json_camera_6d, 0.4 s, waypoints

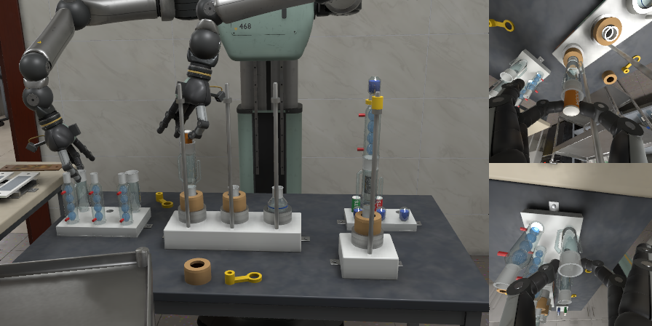R -462 29 1493, 37 88 31, -7 -30 95, 28, tips 0 -24 144, 23 98 133, 0 22 145, -23 98 133. L -143 -63 1323, -21 97 12, 63 23 -74, 17, tips 0 19 129, 23 -77 145, 0 -15 130, -23 -88 140. Base. Camera 611, -3 -95 -31
{"right": {"position": [-0.462, 0.029, 1.493], "rotation": [-0.928, 0.370, 0.047, -0.073, -0.305, 0.950], "gripper": 0.028, "thumb": [0.000, -0.024, 0.144], "index": [0.023, 0.098, 0.133], "middle": [0.000, 0.022, 0.145], "ring": [-0.023, 0.098, 0.133]}, "left": {"position": [-0.143, -0.063, 1.323], "rotation": [0.749, 0.077, 0.658, 0.628, 0.231, -0.743], "gripper": 0.017, "thumb": [0.000, 0.019, 0.129], "index": [0.023, -0.077, 0.145], "middle": [0.000, -0.015, 0.130], "ring": [-0.023, -0.088, 0.140]}, "base": [0.000, 0.000, 0.000]}

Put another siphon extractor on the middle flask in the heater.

{"right": {"position": [-0.463, 0.030, 1.493], "rotation": [-0.928, 0.369, 0.047, -0.073, -0.306, 0.949], "gripper": 0.012, "thumb": [0.000, 0.004, 0.132], "index": [0.023, 0.089, 0.140], "middle": [0.000, -0.017, 0.125], "ring": [-0.023, 0.087, 0.140]}, "left": {"position": [-0.143, -0.056, 1.325], "rotation": [0.749, 0.078, 0.658, 0.628, 0.231, -0.743], "gripper": 0.002, "thumb": [0.000, 0.013, 0.126], "index": [0.023, -0.077, 0.145], "middle": [0.000, -0.007, 0.126], "ring": [-0.023, -0.089, 0.140]}, "base": [0.000, 0.000, 0.000]}
